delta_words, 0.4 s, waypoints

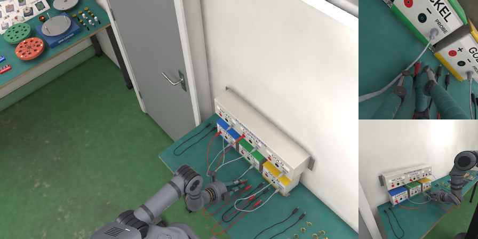R 69 1744 861, 73 47 49, 39 -88 26, 15. Base. Camera 2564, -11 80 59, 99 14 0

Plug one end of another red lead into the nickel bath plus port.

R left 31 up 26 near 23 tipaway 0 close 15 B500500500
